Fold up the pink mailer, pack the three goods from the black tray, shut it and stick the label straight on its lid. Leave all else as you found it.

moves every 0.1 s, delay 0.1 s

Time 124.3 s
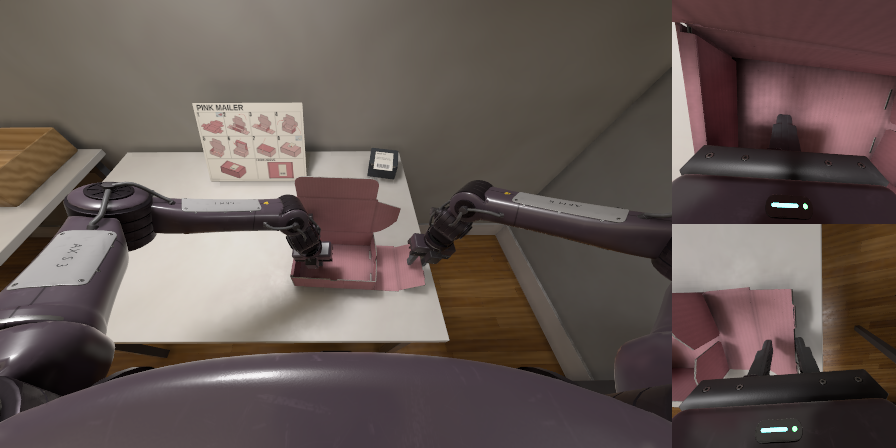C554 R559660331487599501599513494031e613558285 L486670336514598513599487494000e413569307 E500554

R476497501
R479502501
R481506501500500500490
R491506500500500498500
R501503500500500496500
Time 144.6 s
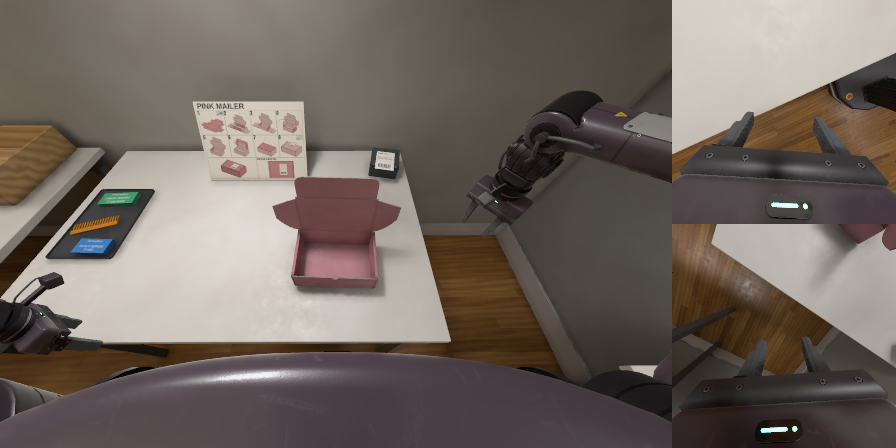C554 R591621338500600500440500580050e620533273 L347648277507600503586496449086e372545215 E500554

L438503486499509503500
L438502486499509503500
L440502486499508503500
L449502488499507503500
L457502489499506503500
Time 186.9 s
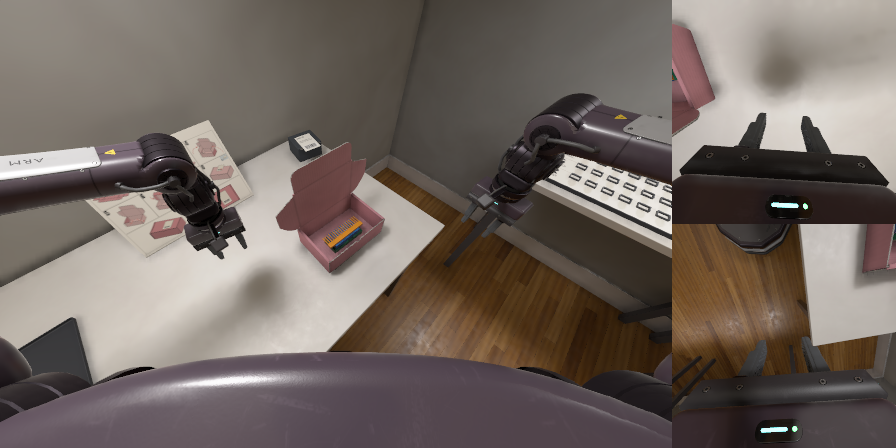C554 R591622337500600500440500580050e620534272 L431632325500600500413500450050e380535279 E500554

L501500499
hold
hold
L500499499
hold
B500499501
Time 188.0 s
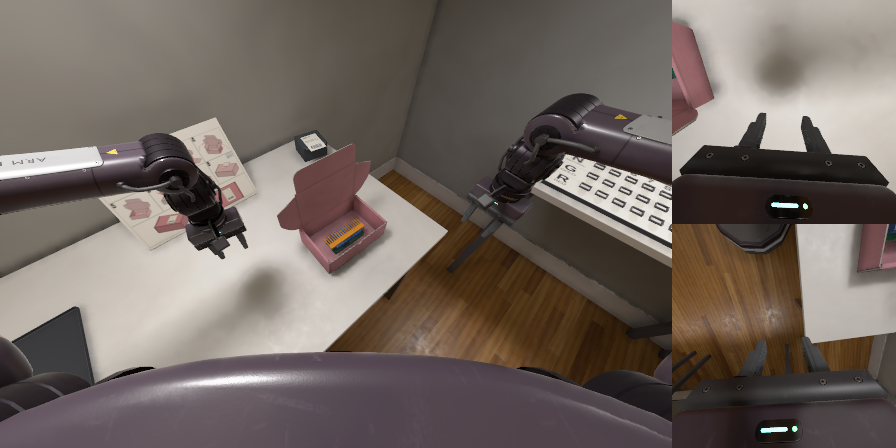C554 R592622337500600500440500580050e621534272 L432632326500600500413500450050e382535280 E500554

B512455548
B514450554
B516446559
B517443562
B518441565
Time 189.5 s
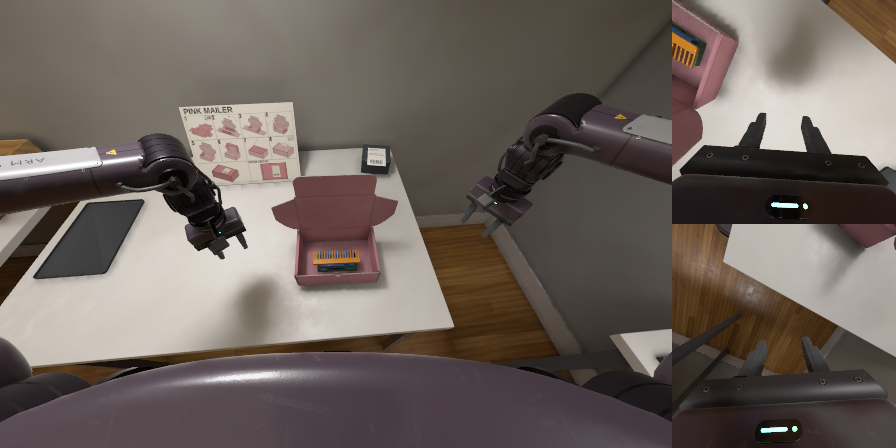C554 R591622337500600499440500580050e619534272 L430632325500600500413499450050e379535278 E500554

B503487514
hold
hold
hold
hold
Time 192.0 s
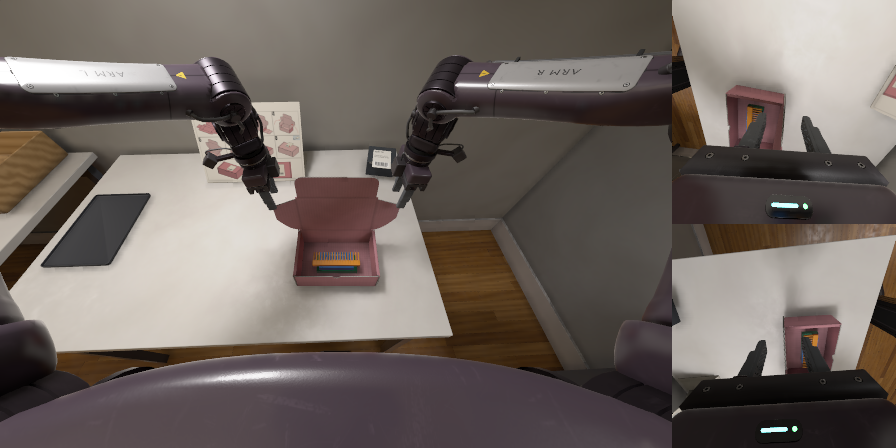C554 R541614355490599498503499400050e590520297 L457614354511599500490501600050e406520297 E500554

hold
hold
R500499499
R500499498
hold
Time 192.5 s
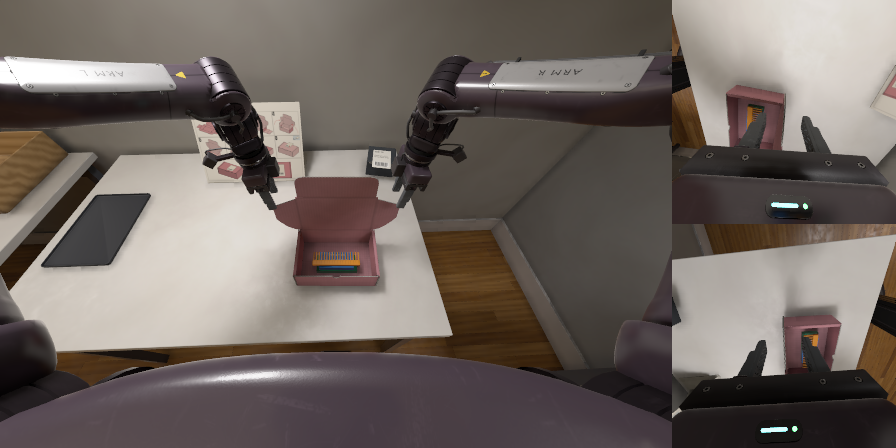C554 R541614356490599499503499400050e590520297 L457614354511599500490501599050e406520297 E500554

hold
hold
hold
R500512499500500500495 L502512499500502500495
R499524499500499500500 L504524500501504500500
R499529499 L505529501
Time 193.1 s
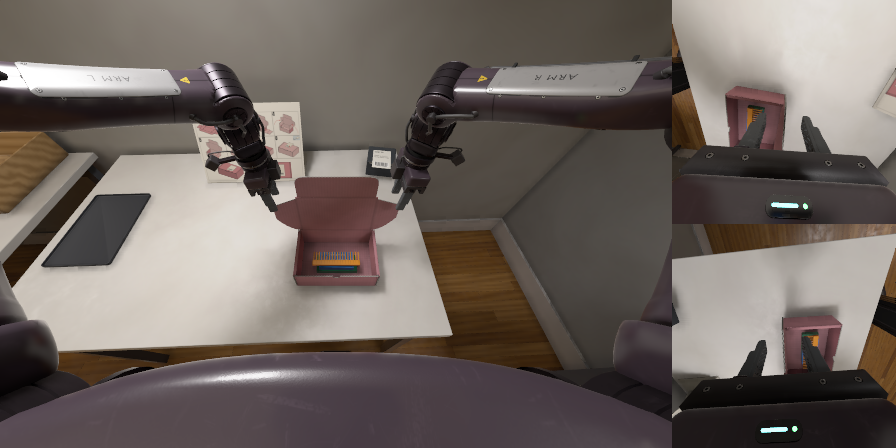C554 R541619356490599498503499400048e590523299 L458619355511599500493501600050e407523299 E500554

R498525499 L504525500500501500500
R499514498 L502515499
hold
hold
R499499498501500500460 L500498498501500500460
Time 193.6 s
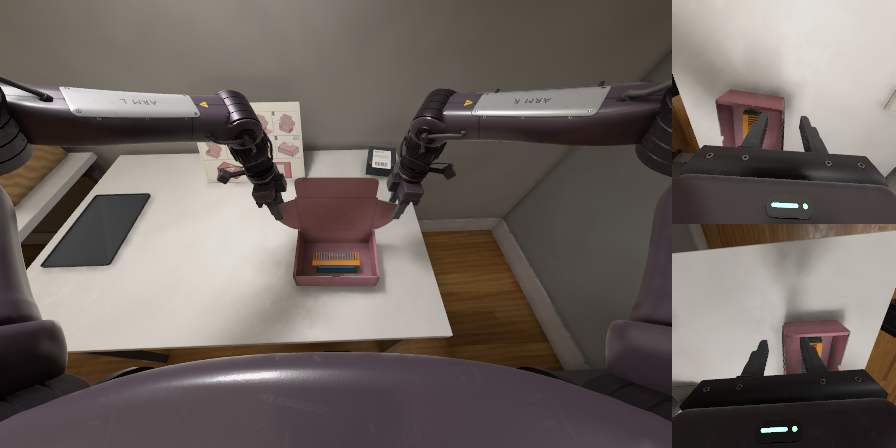C554 R541626355490599498504499400045e590526300 L459626355511599500494501600045e408526301 E500554

R499500499500500500460 L500499499500500500460
R500500499500500500460 L500499499500500500469
hold
hold
R500498499500500500463
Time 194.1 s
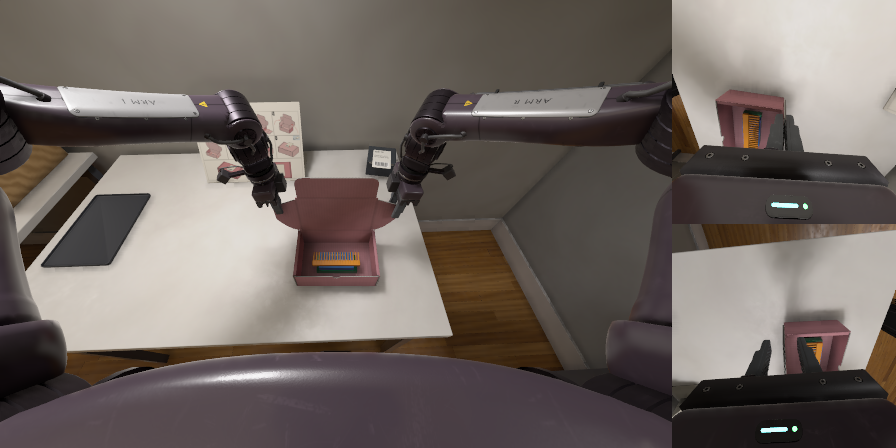C554 R541626355490599499504499400022e590526300 L459626355510599500494501600003e408526301 E500554

hold
hold
hold
L500499499
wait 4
R500499494500510500500 L500499497500496500500
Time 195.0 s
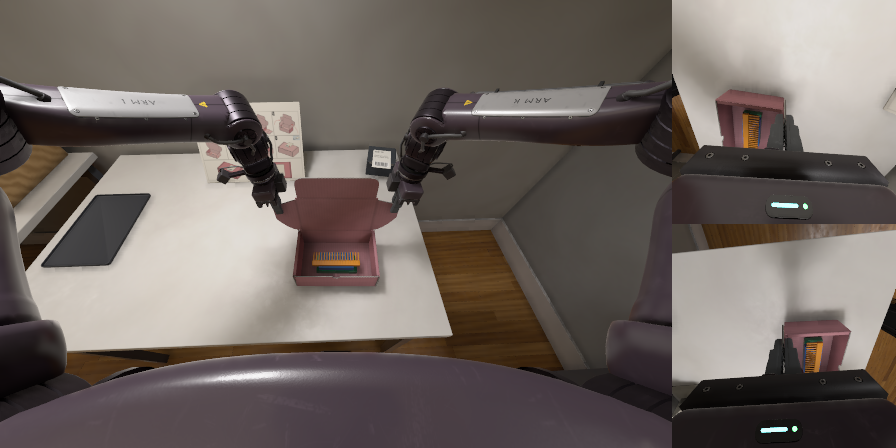C554 R541626355490599499503499400002e590526300 L459626355510599500494501600002e408526301 E500554

R499499488501521500500 L501499494500490500500
R498500484501529500500 L502499488501479500500
R495500483501534500500 L504499483501468500500
R492500481501540501500 L508500481501461500500
R489500481501545501500 L512500481501456499500
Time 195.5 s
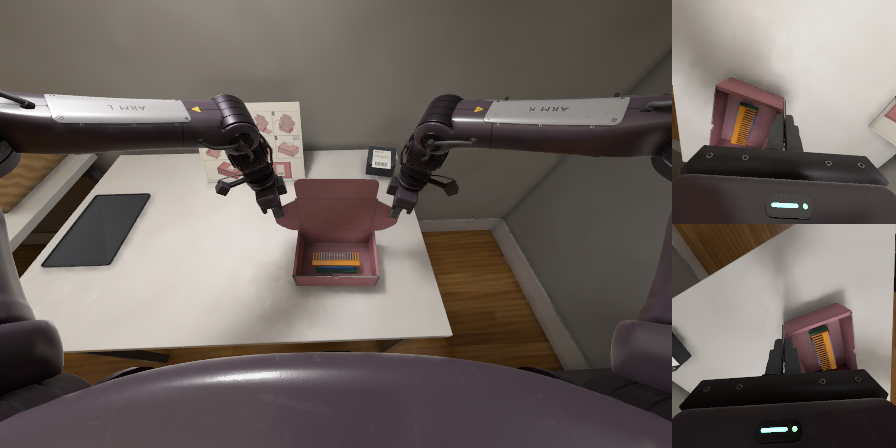C554 R539626349491599505456501410002e597530297 L460626350509599506457499590002e402529298 E500554

R485500483501548501500 L515500482500452499500e503506504
R482500485501549501500 L518500485500450499500e510504508
R480501488501548501500 L520500488501452499500
R480501491501545501500 L520501491501455499500
R483502493503536502500 L517502492503464498500
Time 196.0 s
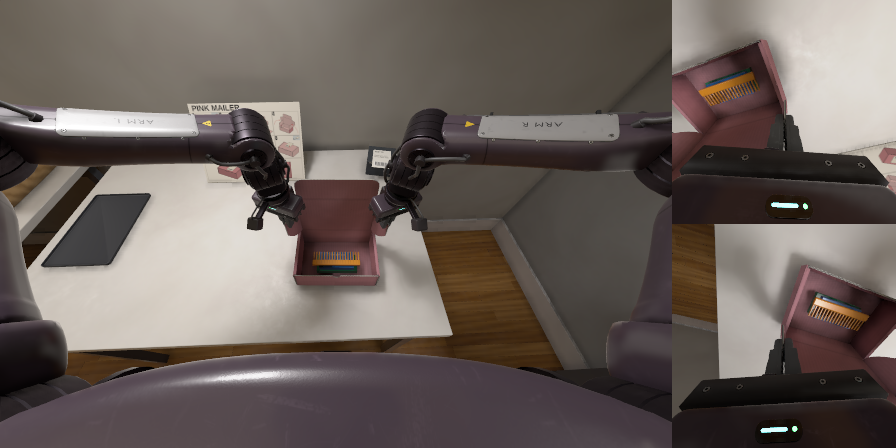C554 R531626342498599513402501479002e593534301 L469626342502599514403499523002e407532302 E500554

R488503493507525502500 L512503492507475498500
R494507488513514501500 L507507487513487498500
R498511483518505500500e502504500 L502511483518495499500
R500515481522500500500e498506502 L500515481522499500500
R500517482523500500500e493512506 L500517482523500500500
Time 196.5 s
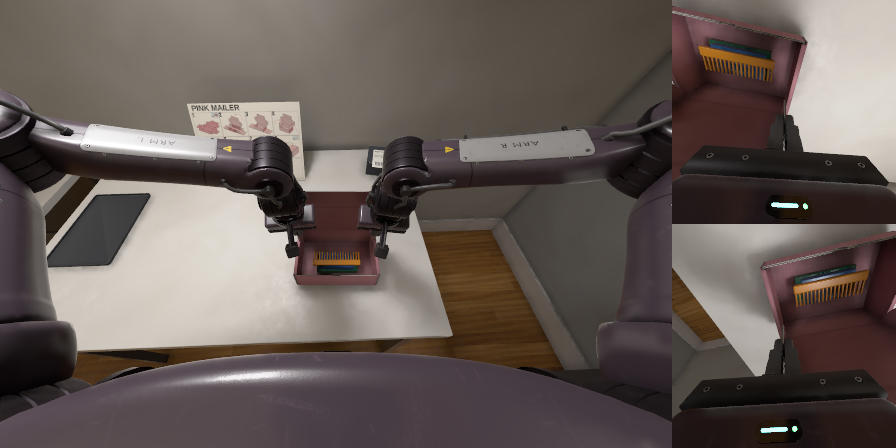C554 R526631336501593536401497511002e592537302 L473631337499593536401503490002e408536304 E500554

R500518484523500500500 L500519484523500500500
R500519487522500499500 L499519487522500500500
R501518490521501499500 L498518489521500501500e536529516
R501515492517500499518 L499516491518500501500
R501509495507499499500 L501509494510500500500
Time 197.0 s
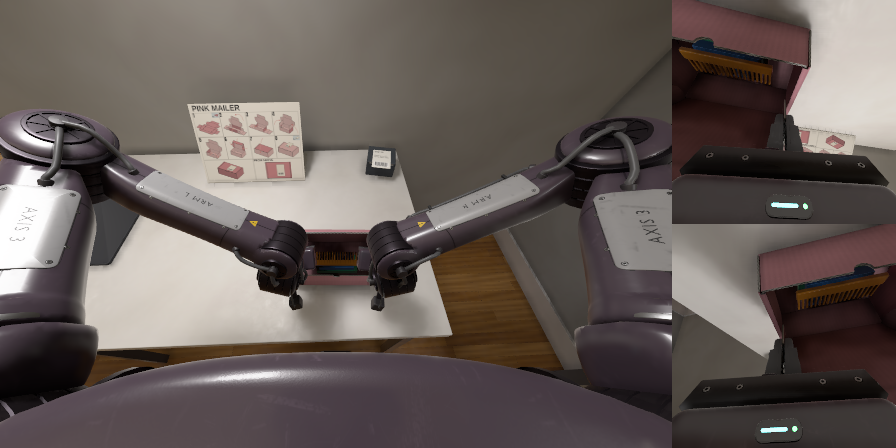C554 R526640329502570571401493509002e578551310 L473640329499570572400506493002e423550311 E500554

R501501496498498498500
R501493491494497498500 L501500498
R500487485494498498500e501484499
R499484480495499499500e486478503
R500484480495500501525e485468502
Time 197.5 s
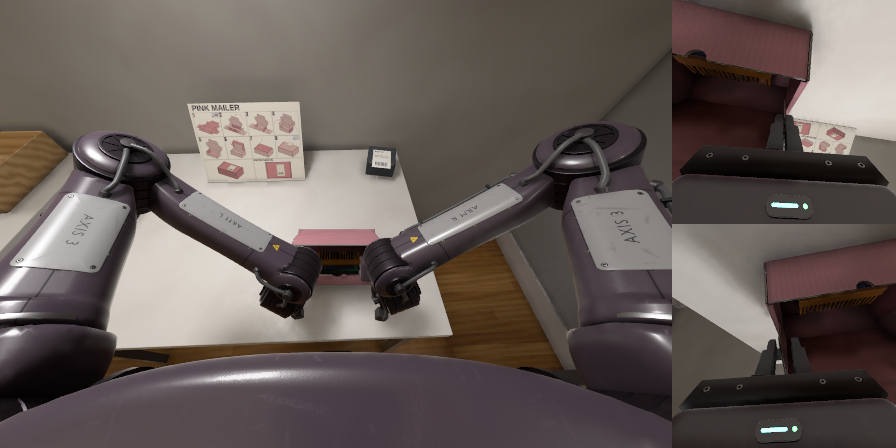C554 R527639325501572570400496505020e579548309 L473642329499566576400507493002e425553312 E500554

R508492487494502506500e521468489
R516500495493505512500e564477470
R519503500492506515500
R518502501492505516500
R515500502493505518500
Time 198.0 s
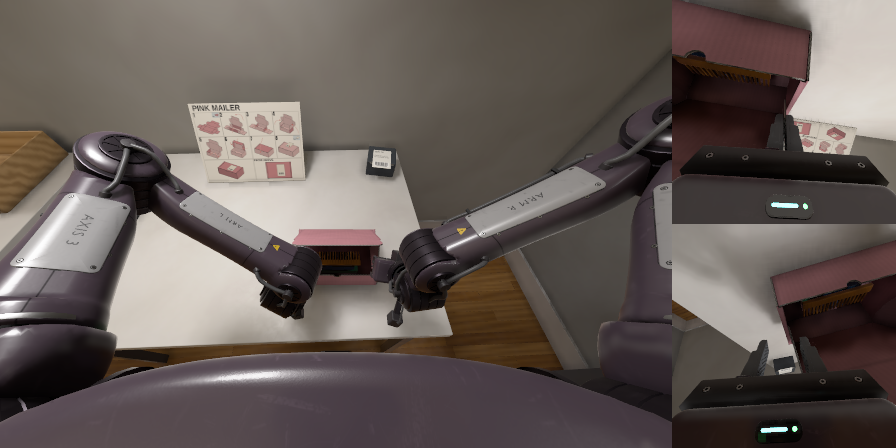C554 R533637320491580560403480513045e603533293 L473642329499566575400507493002e425553312 E500554

R513500502493506519500e562518432
R513501503492506520500e552529429
R514502503491507521540e537529434
R508500504488509527540e525530442
R502500505484511533540e515525454
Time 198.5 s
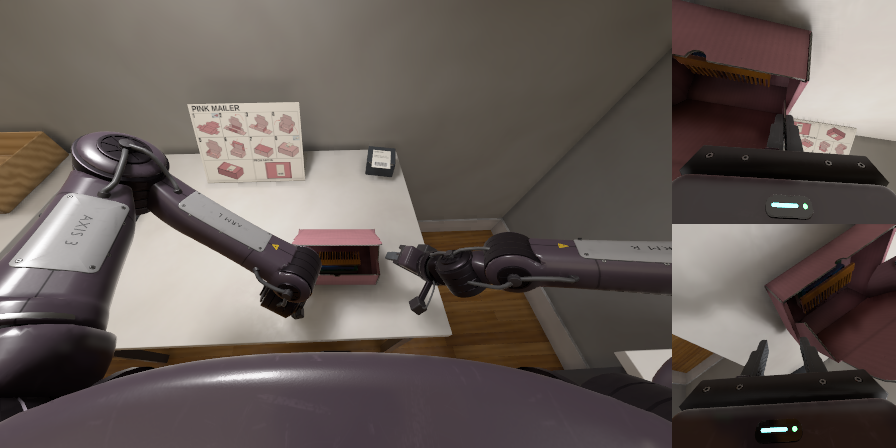C554 R540638322467580549420448530045e627547258 L473642329499566575400507493002e424553312 E500554

R494499506482512537540e506518475 Le499499500
R485496508482513539534e501513494 Le499497500
R481495509482513537500e497511507
R479496509484511534500e496511516
R478499509488508527500
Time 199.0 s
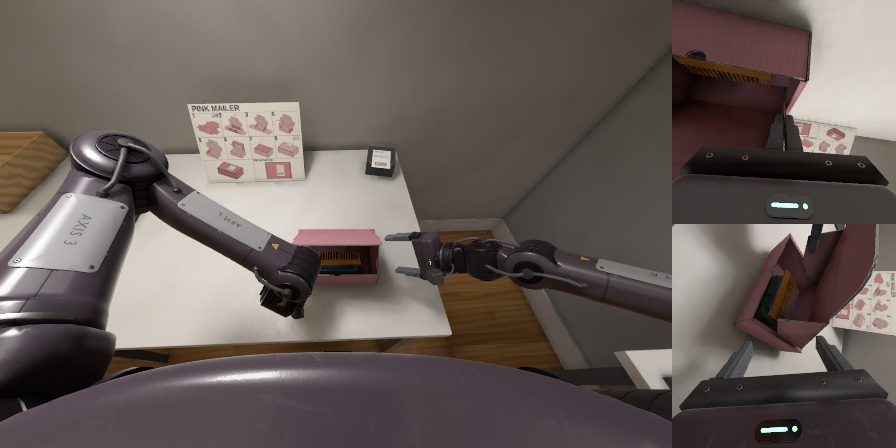C554 R536637326431560539471427562090e628553252 L473642329499566575400506493002e424553312 E500554

R478503510492506519500
R476507510495504510500
R476509510498501504465
R484506506
hold
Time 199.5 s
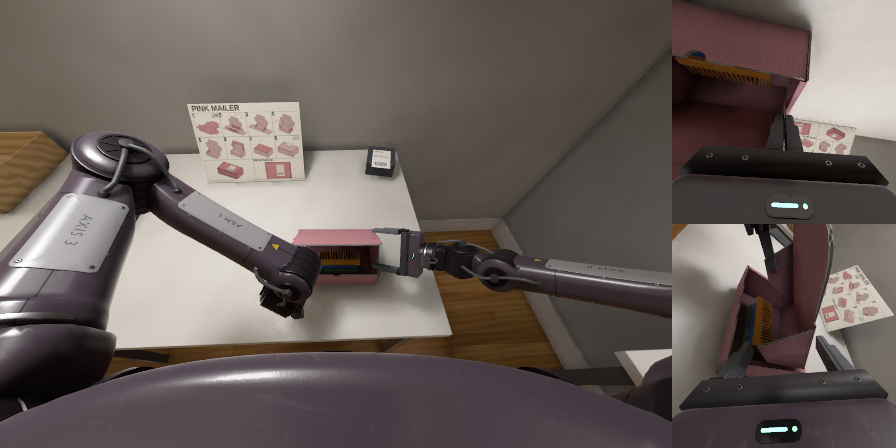C554 R523640333418542539501432574090e623560267 L473642329499566575400506493002e424553312 E500554

hold
hold
hold
hold
hold
L498500498497501501518
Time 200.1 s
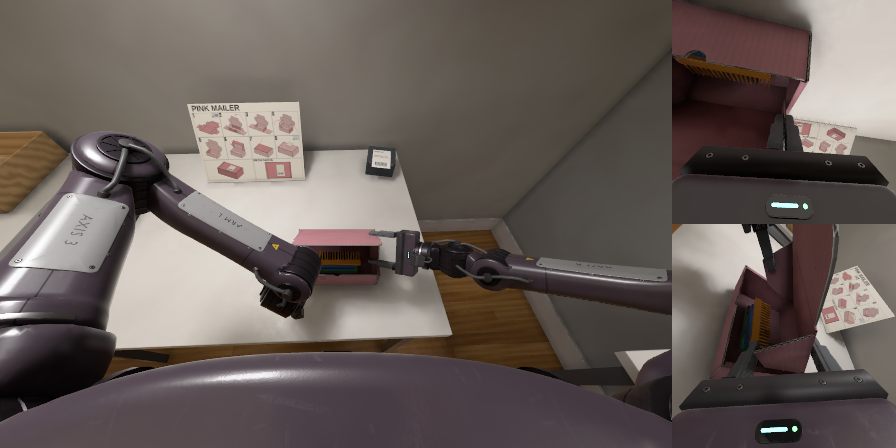C554 R523640333418541540501432573069e623560267 L473642329499566575400506493002e424553312 E500554

L499499497495502502500
L499494492494502501500
L500488485494502501500e501481500
L500483480495501500500e514473502
L496483480495500500510e513467500
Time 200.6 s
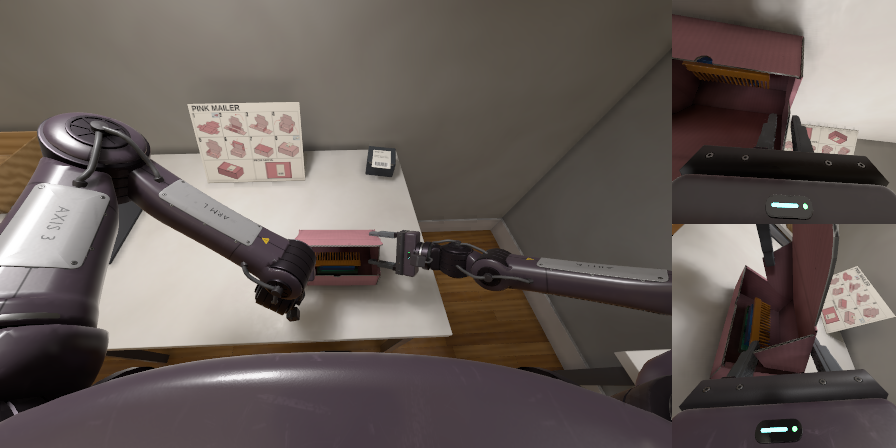C554 R523640333418541539501432573069e623560267 L473638324501572569400504497020e425543312 E500554

L476491491495496499500e475473489
L457497504495492497500
L454494511494487494500e419491460
L464485514492483491527e431498457
L479473517489478489500
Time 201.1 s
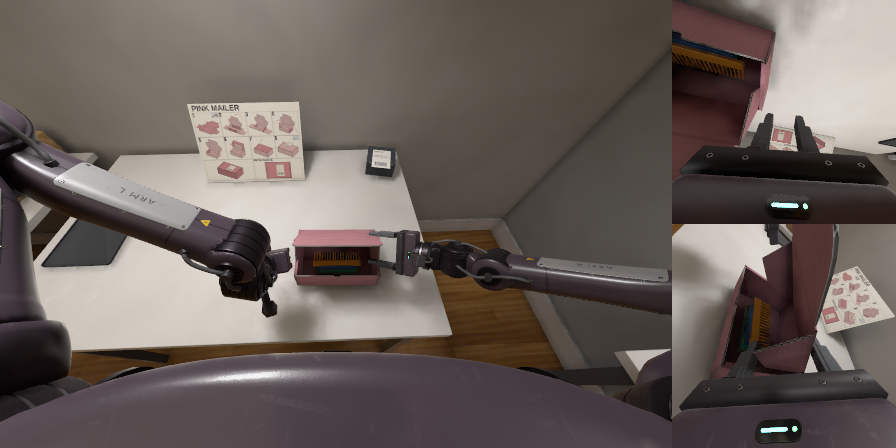C554 R524640333418542539501432573069e624560267 L455632326495580559403511478044e397534297 E500554

L492462519487472487500
L504457520484467485500
L512457518483465484500e513471499
L523465512482465484500e524466505
L534476506482465483500e528478511
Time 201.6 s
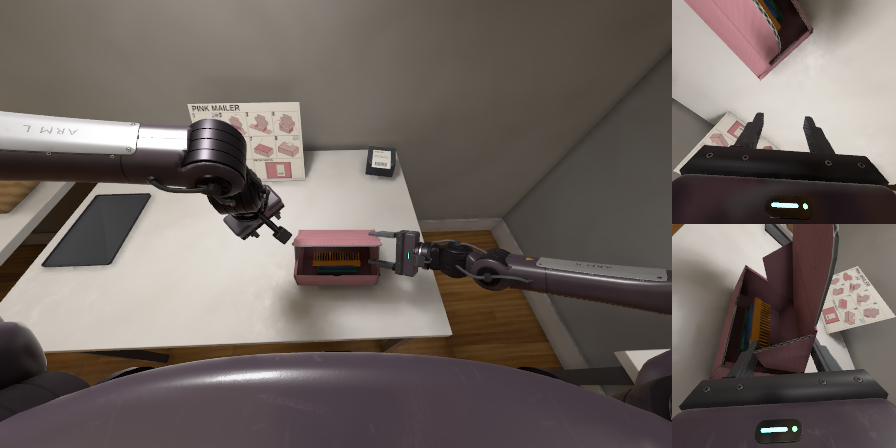C554 R523640333418542539500432573069e623560267 L457613336493594533434520428057e395525292 E500554

L543488501482465483500e527496518
L550496497483466484500e526508522
L552501494486472487500e526513522
L551503493490479490500e526513519
L549505492494487494500e530511518
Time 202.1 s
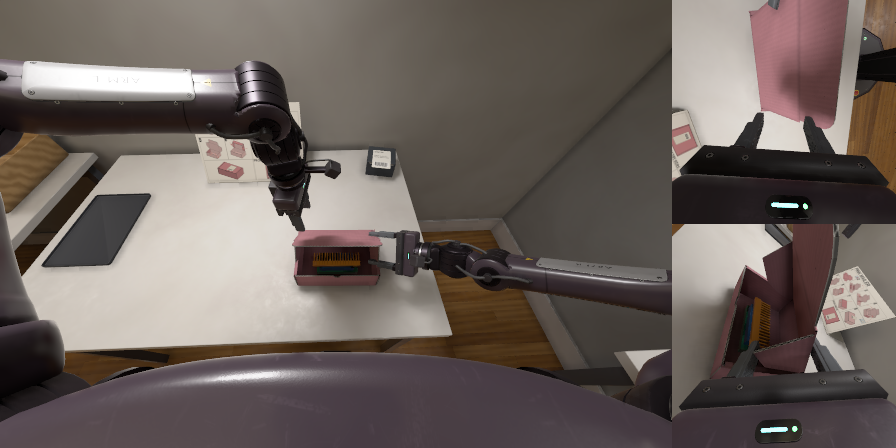C554 R523640332418542539500432573069e623560267 L485609335511599502494502400057e412523302 E500554

L548506491497494497500e534508517
L547507490e537507515
L543508490e535504511
L525507491
L507506492
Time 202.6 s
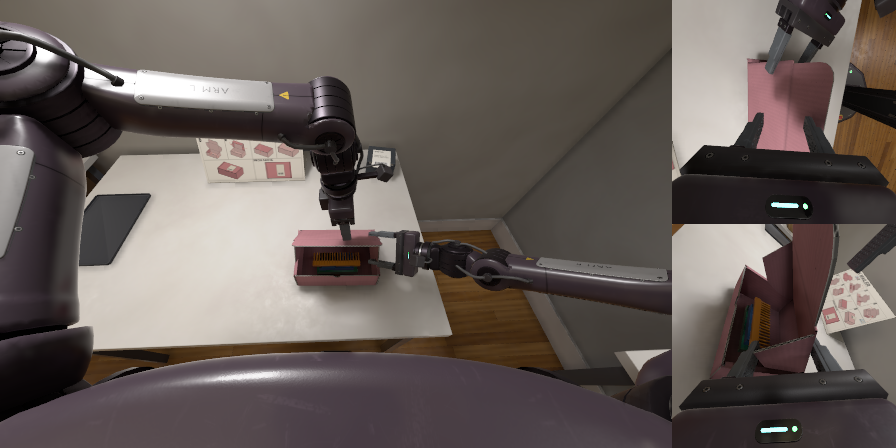C554 R523640332418541539500432573069e623560267 L507613330513599500499500400057e429526309 E500554

L499509489
L498514486501500499500
L498517487503500499500
L498519489506500500500
L498519493513500501500
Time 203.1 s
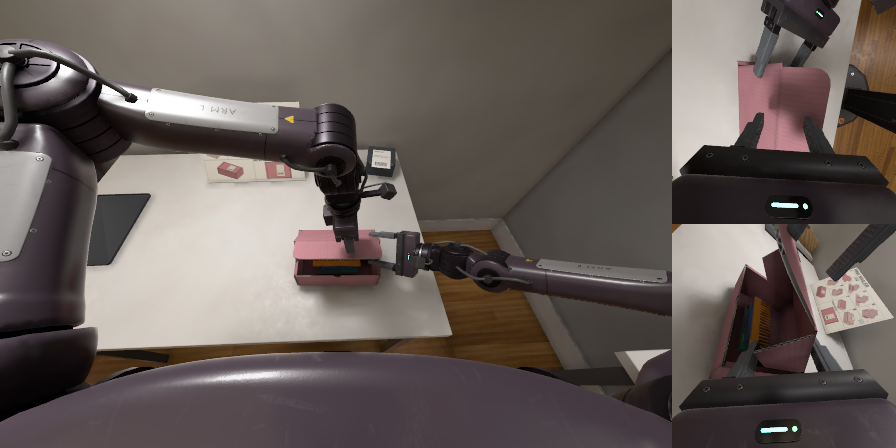C554 R523640332418541540500431572069e623560267 L508620325514599505500505400057e428529310 E500554

L498518497520500501500e505507503
L497516501523500500500e508507503
L497515504522500500500
L498515507515501501500
L498515510
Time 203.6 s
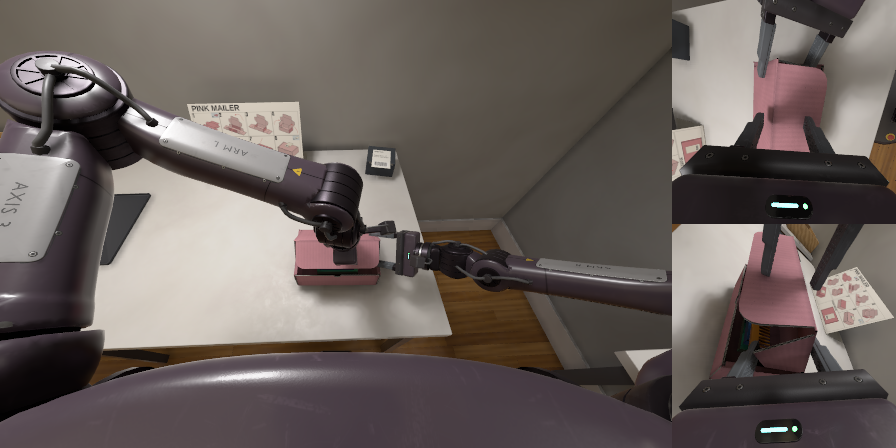C554 R523640333418541540500431572069e623560267 L508628326514591539500539408057e433532312 E500554

L498514511499500500500
L497513511495500500500
L498512512490500500500
L498511511487500500500
L498506506488500500500
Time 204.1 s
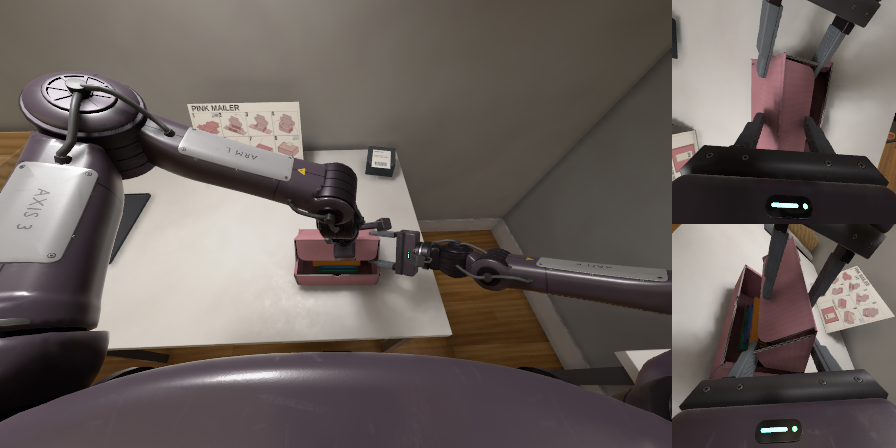C554 R523640333418541540501432573069e623560267 L508634331514595528500529404058e431536312 E500554

L498503501490500500500
L499501499
L499501498498500500500
hold
hold
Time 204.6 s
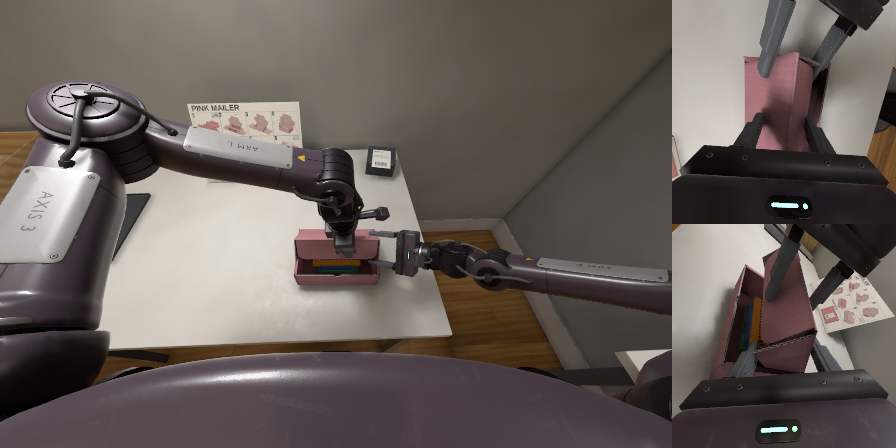C554 R523640333418541540501432573069e623560266 L508635332514598517500517401059e430538312 E500554

R500500499500500500520
R502499499
R512494494
R524487490 L498502499501500500500
R532483488 L496505497505500501500
R534483488 L497509494509500501500
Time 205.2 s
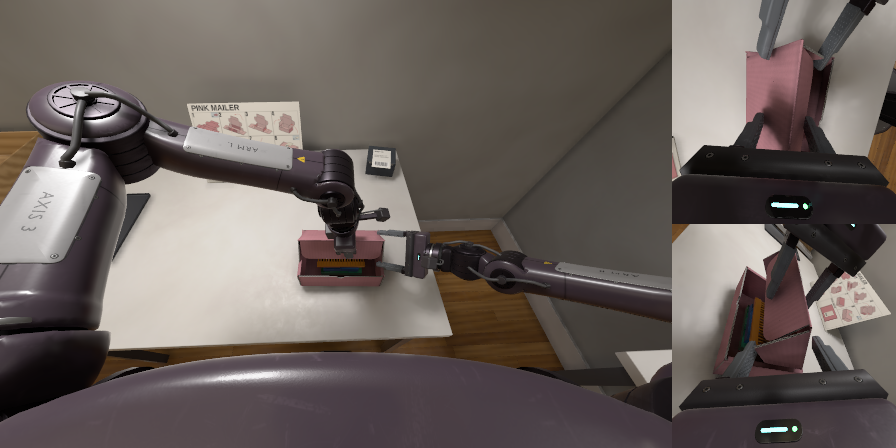C554 R530636330418542540501432573086e626558260 L508635332514597518500518402058e430538312 E500554

R534485494501501499500 L497513493513500500500e509504502
R534487502501503498460 L497515493515500500500
R533491514503507496460 L497516494516500500500
R532495525505511494460 L498516494515500500500
R530498535506514493500 L498514495514500501500
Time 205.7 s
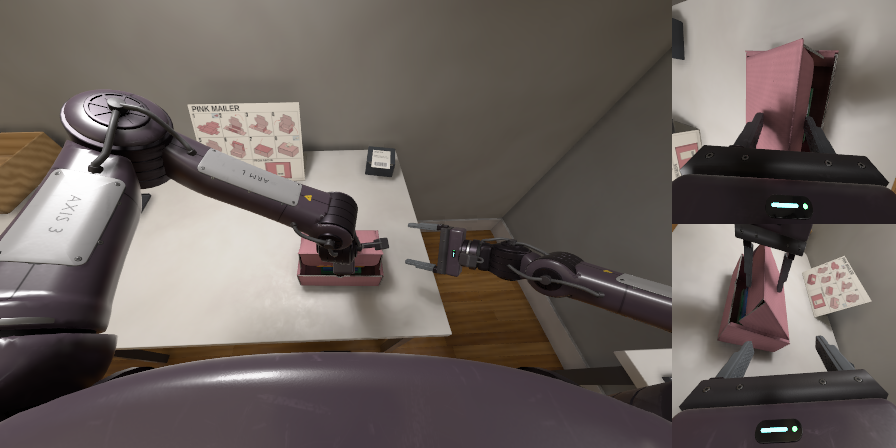C554 R551630334425544550504428570089e629553243 L508643329514588546500546411058e436542314 E500554

R530500541507517492500 L498512495510500501512
R530501543507518491500 L498507492495500500500
R529501543507518491500 L498502488479500500521e484495499
R527501543507518491500 L498498487471500500500
R526501541507517492461 L499496487469500500500
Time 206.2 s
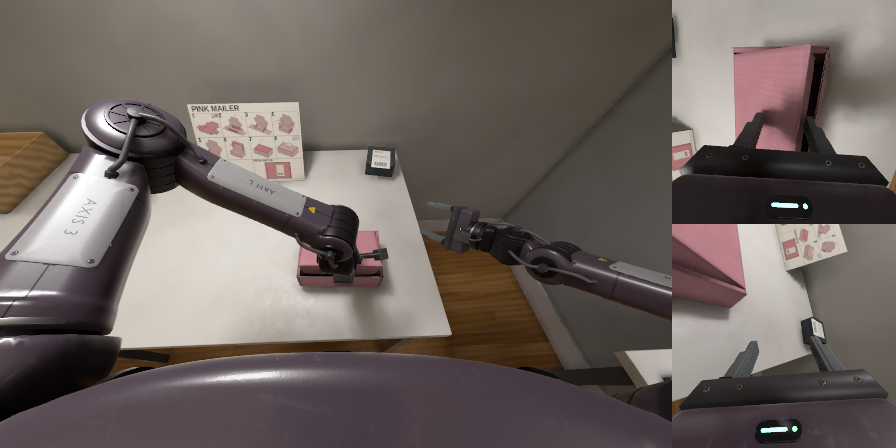C554 R568631357453546575512419557060e628554250 L507646324514594530500531405067e434543313 E500554

R524503541507515493500e494503530 L499498490475500499500
R521505541506513493500 L500502493483500499500
R519505542505512493500 L499508494489500500500
R517506540505512494500 L499511494493500500500
R517506539505512494500 L499512495
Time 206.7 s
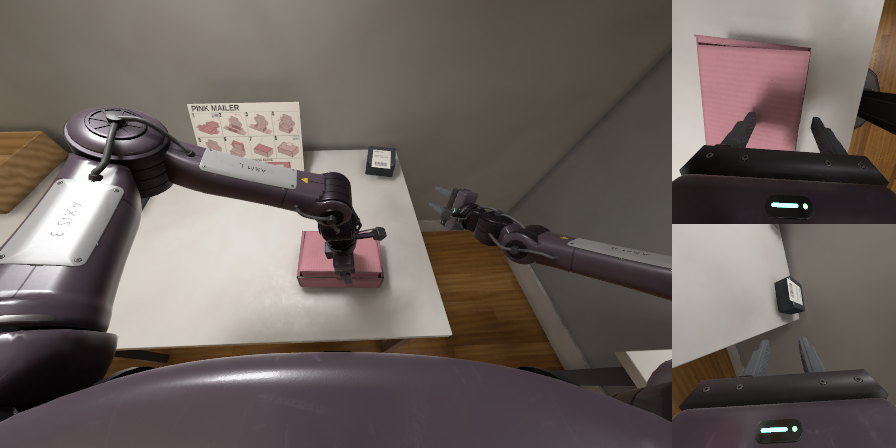C554 R580634380479541589514412545035e624558266 L507648320514599501500501400080e431546313 E500554

R516506539505512495500 L499511496
R516506539505511495500 L499510497
R515505537504510495500e478512532 L499508498
R509503522502507496500 L499506498
L498502498
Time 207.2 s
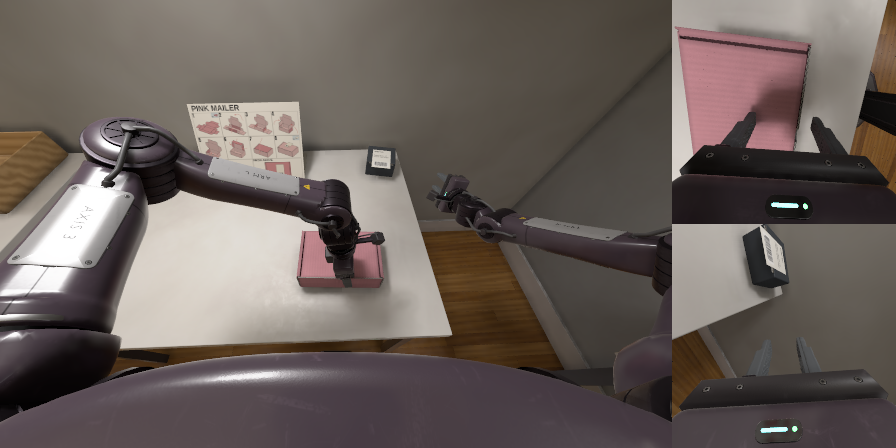C554 R588637399499535594514407535035e615563280 L507652319514599501500501400079e432549313 E500554

R500499498 L494489501500498498500e492494498
L488475506501495495460e476486495
L481471514502491491460
L473476519503488488460
L469481523504486486500
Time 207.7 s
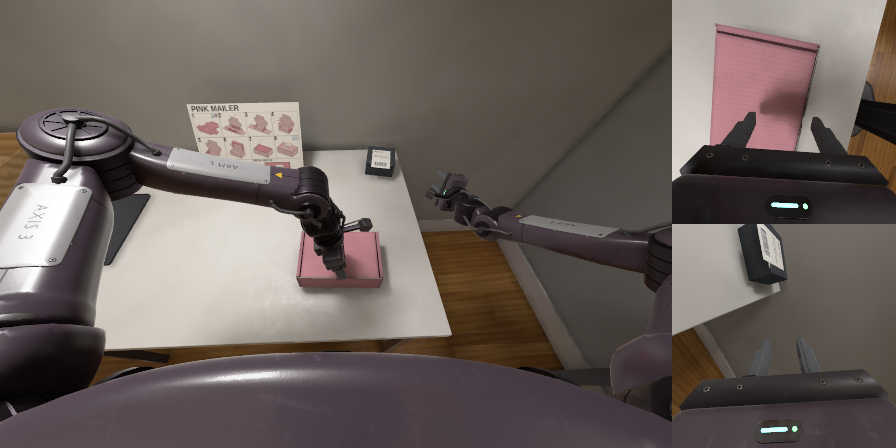C554 R588637399500535594514407535035e614563281 L501643324523597504510502401080e421545311 E500554

L467484525504485484500
L466485526504484484460
L465484526505484484460e452505462
L465484526505484484469
L466485525504485485500
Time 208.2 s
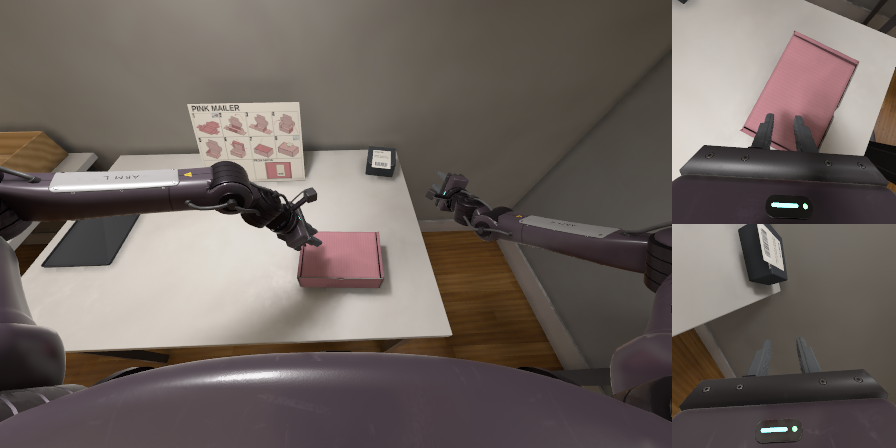C554 R589638399500535594514407535035e615564281 L482633340549584525542502409014e386548289 E500554

L479491515503491490500
L493496505
hold
hold
hold
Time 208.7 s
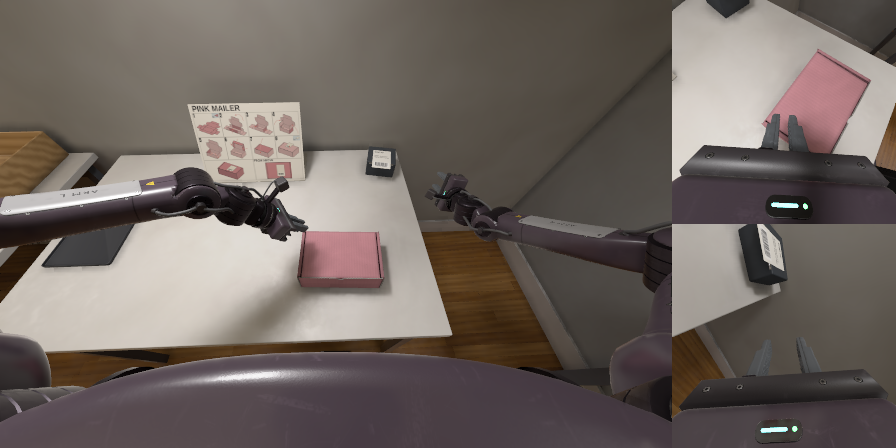C554 R589638399500535593514407535035e615564281 L476631344554579531549500413012e381549282 E500554

hold
hold
R499498499
hold
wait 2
B500500505
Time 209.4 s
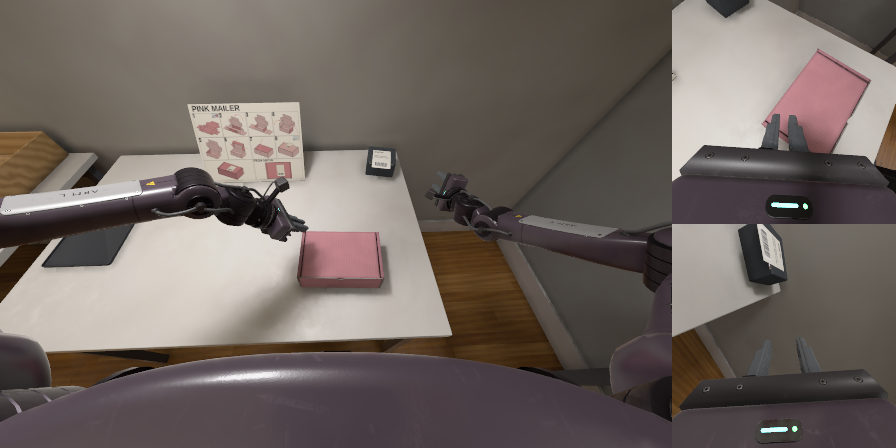C554 R589638399500535593514407535035e615564281 L476631344554579531549500413012e381549282 E500554

B500500519
B500500537
L498500499 B500500550
R497498499 B500500554
B500500549
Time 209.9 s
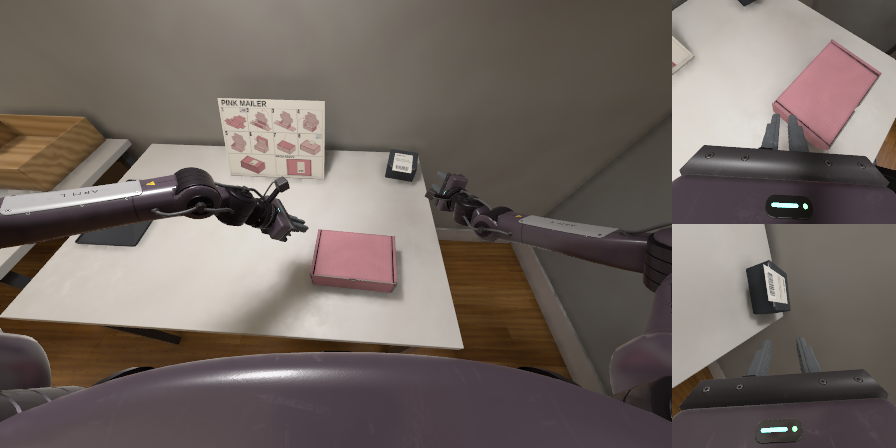C554 R589638399500535594514407535035e616564278 L476631344553579531549500413012e382549285 E500554

B500500536
B500500517
hold
hold
hold
